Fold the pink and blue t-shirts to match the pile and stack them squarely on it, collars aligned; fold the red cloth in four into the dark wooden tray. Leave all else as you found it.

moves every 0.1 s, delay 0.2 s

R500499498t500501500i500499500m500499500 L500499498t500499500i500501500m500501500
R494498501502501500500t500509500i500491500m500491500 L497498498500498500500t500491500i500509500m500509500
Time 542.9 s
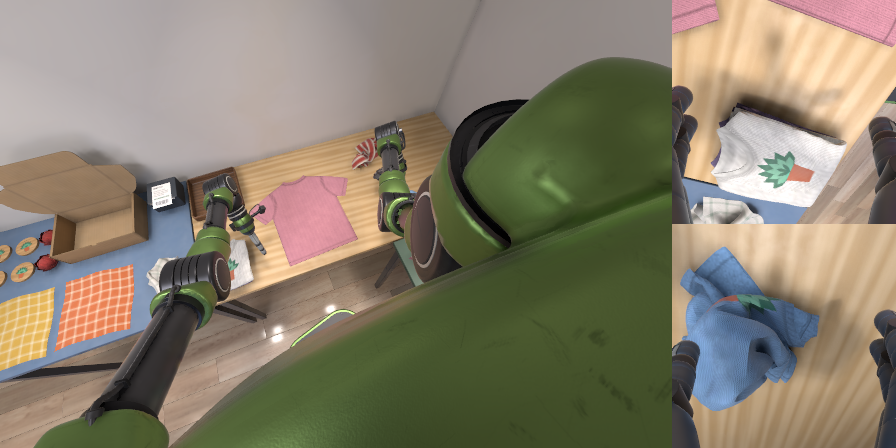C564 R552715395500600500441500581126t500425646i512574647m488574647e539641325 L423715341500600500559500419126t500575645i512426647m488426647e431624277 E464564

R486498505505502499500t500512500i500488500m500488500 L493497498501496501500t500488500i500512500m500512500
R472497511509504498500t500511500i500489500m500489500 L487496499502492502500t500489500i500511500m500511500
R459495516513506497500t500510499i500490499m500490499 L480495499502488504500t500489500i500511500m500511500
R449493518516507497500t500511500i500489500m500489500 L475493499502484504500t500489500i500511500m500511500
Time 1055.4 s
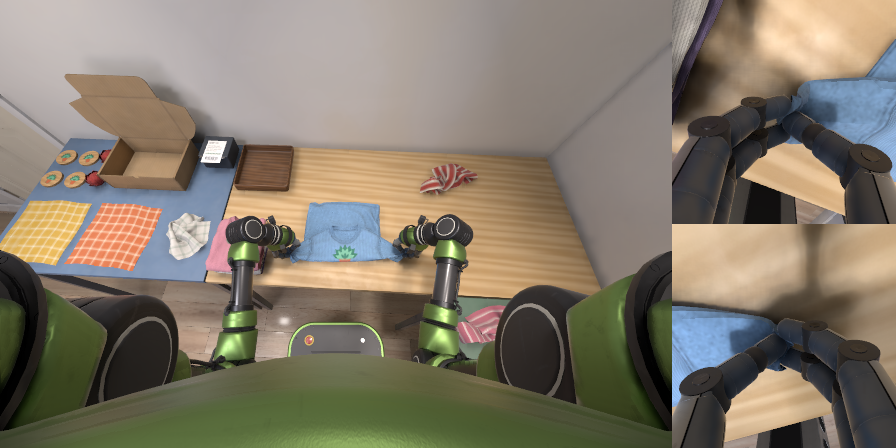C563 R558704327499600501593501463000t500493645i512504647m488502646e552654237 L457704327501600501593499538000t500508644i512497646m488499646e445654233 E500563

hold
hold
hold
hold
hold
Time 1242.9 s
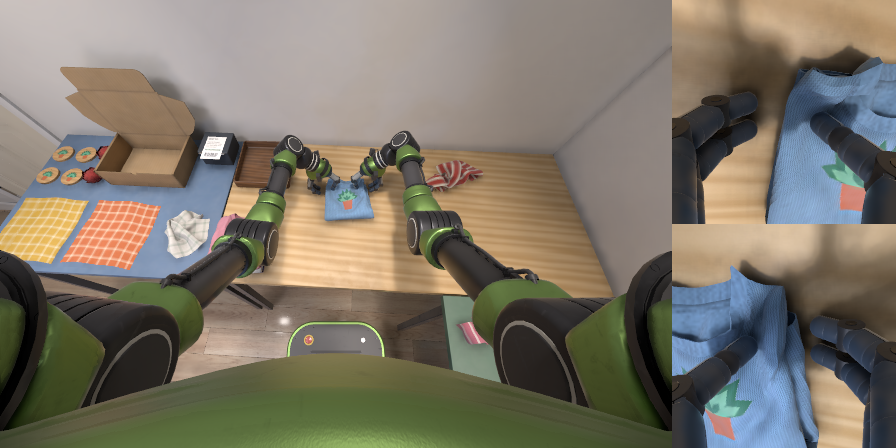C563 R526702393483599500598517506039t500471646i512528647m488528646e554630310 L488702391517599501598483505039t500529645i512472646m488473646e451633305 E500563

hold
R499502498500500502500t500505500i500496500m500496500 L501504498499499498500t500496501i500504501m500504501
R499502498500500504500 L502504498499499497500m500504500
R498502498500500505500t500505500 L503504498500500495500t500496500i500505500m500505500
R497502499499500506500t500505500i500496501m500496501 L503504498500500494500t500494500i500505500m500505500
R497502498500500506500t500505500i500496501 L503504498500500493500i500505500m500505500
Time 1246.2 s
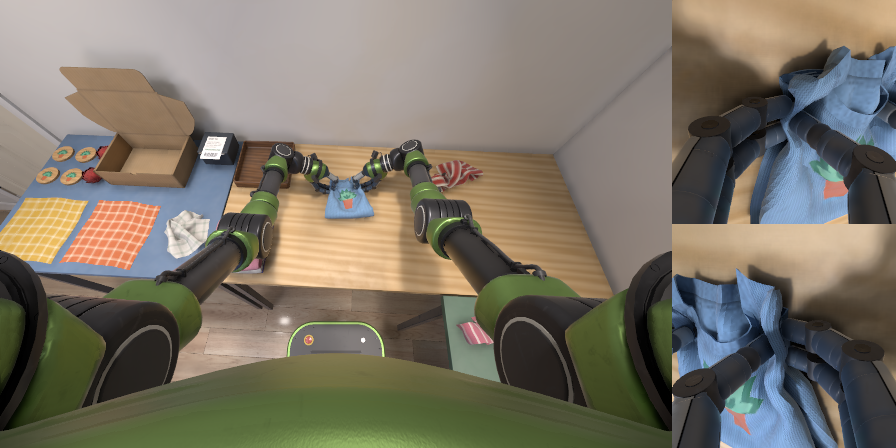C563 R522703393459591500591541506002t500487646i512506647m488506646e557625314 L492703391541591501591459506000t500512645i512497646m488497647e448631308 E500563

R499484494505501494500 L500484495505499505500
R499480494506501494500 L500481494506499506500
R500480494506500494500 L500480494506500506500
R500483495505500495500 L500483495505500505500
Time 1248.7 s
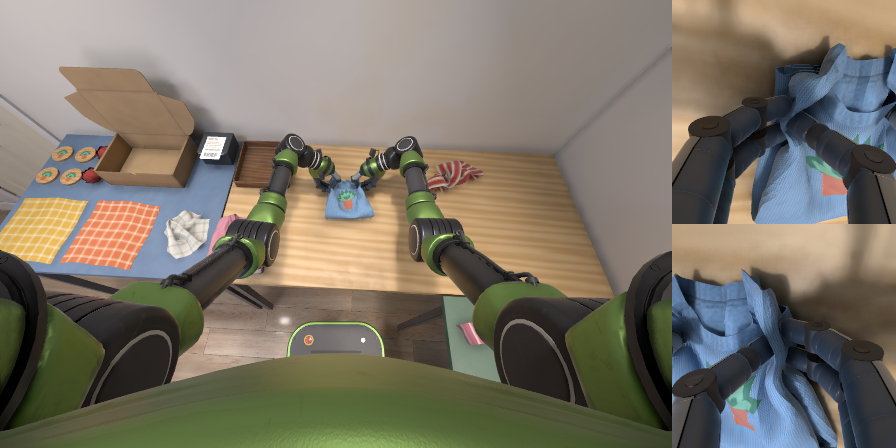C563 R522700392469595505595531508002t500487646i512506646m488506646e555633306 L492699390521598500598479506000t500511644i512497646m488497646e452633304 E500563

hold
L499499499500501501500t500476487i500516491m500518490
L498499499t500494495i500498497m500500496
L497499499500501502500t500513500i500480501m500481500
L496499499500500502500t500519501i500477501m500478500
L496499499500500503500t500522503i500476502m500474501
L496499498t500511502i500487501m500486501
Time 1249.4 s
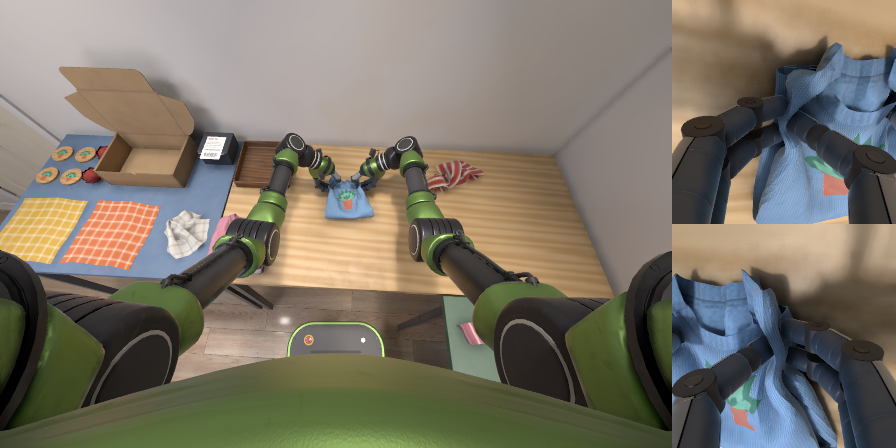C563 R522700392469595505595531508002t500487646i512506646m488506646e555633306 L492699390520598500598480505001t500511643i512493645m488493645e452633305 E500563

L496499498500500502500t500503500i500495500m500494500
L496499498500500502500
L496499499500500502500m500501500
L496499499500500502500
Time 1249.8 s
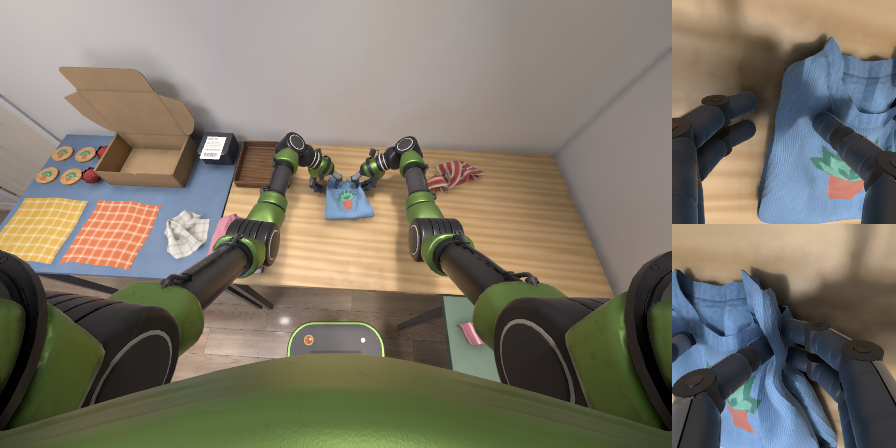C563 R522700392469595505595531508002t500487646i512506646m488506646e555633306 L491699390517598500598483505042t500530646i512471647m488471647e452633304 E500563

L496499499500500502500
L496499499500500503500
L496499499
L496499499500500502500
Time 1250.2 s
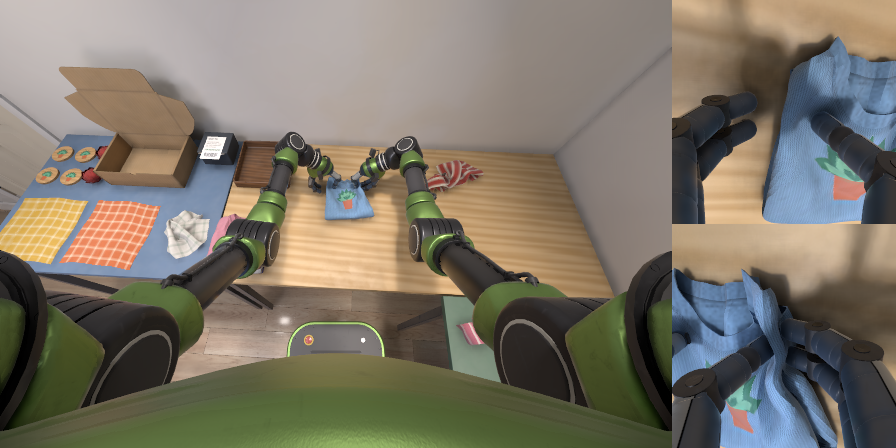C563 R522700392469595505595531508002t500487646i512506646m488506646e555633306 L489699390515599500599485505040t500529645i512472647m488472647e452633304 E500563

hold
L498499499500500501500
hold
hold
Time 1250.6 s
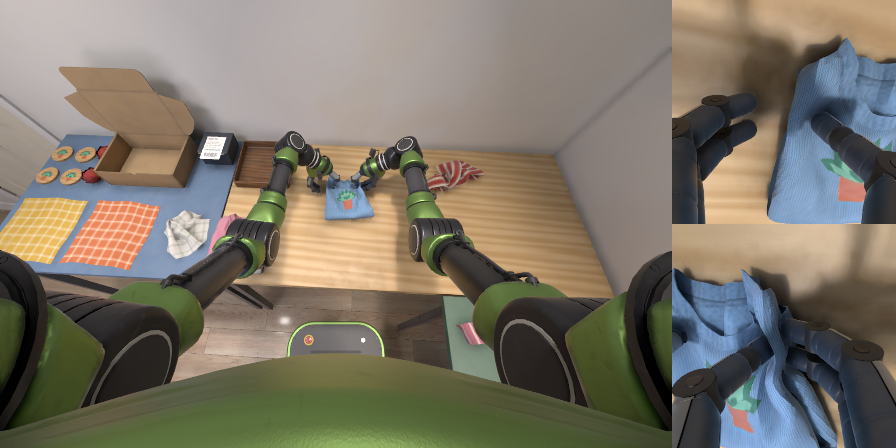C563 R522700392469595505595531508002t500487646i512506646m488506646e555633306 L488699390513599500599487505040t500529645i512472647m488472647e452633304 E500563

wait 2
L500496498
L501492498
L502490496
L504490496
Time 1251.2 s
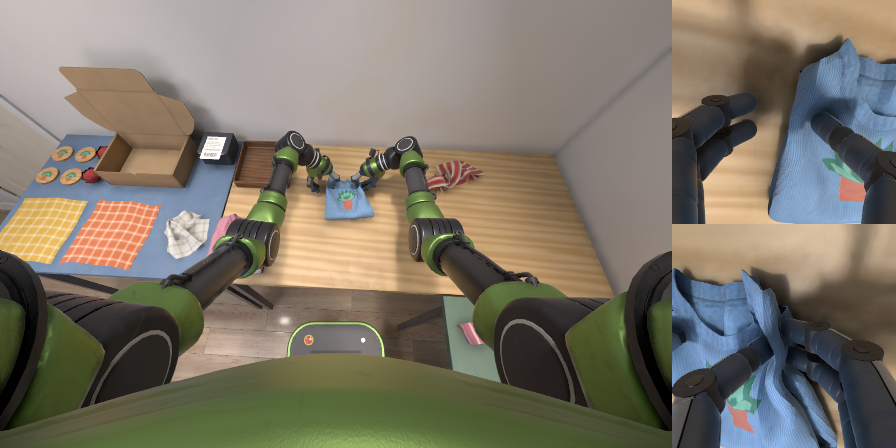C563 R522700392469595505595531508002t500487646i512506646m488506646e555633306 L488699390512599500599488505040t500529645i512472647m488472647e452633304 E500563

L507494495
L509497496
L508504496
L505509497
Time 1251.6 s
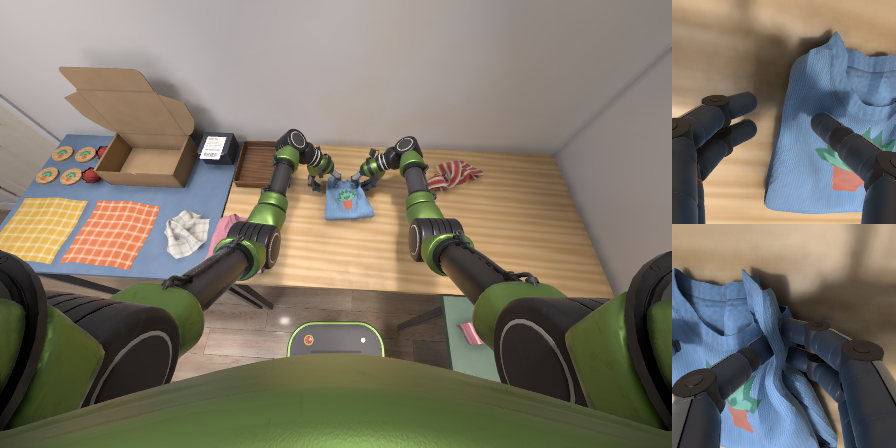C563 R522700392469595505595531508002t500487646i512506646m488506646e555633306 L489696390512599500599488505040t500529645i512472647m488472647e452634303 E500563

L502512498
R499499499 L500511499
L500507499
hold
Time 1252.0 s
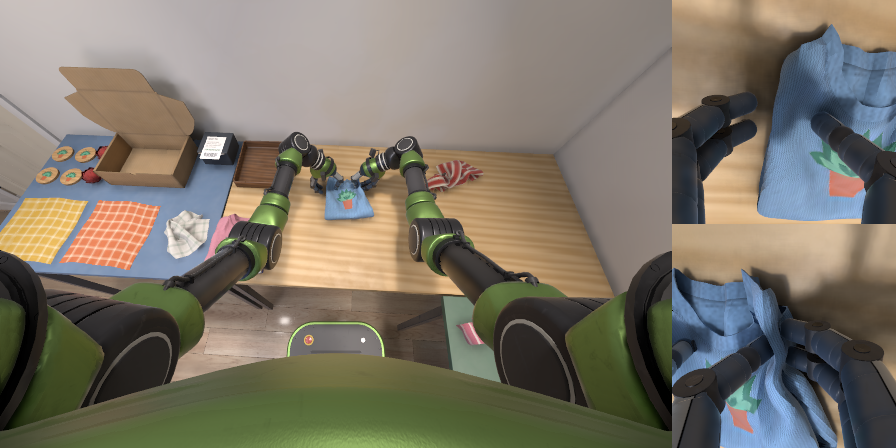C563 R522700392469595505595531508002t500487646i512506646m488506646e555633306 L491699389512599500599488505040t500529645i512472647m488472647e453634303 E500563

hold
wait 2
L500501499
L500503499t500500501
L500505499
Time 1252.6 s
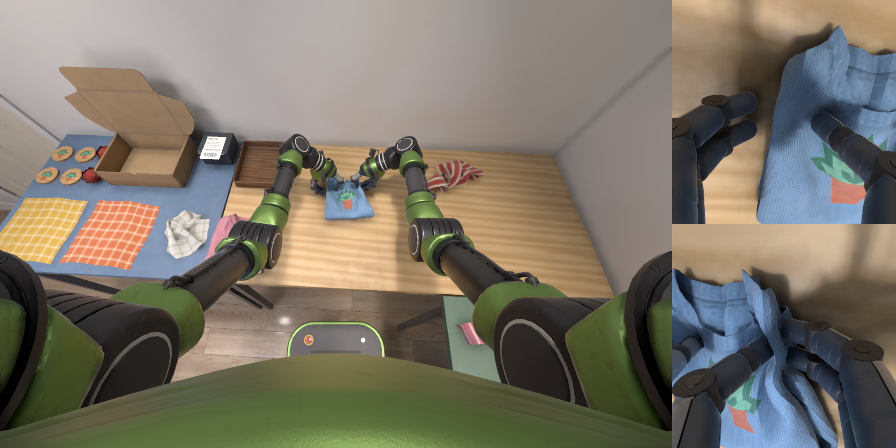C563 R522700392469595505595531508002t500487646i512506646m488506646e555632306 L491701389512599500599488505040t500529645i512472647m488472647e453634303 E500563

L500506499
L500506499
L500506499
L500505499
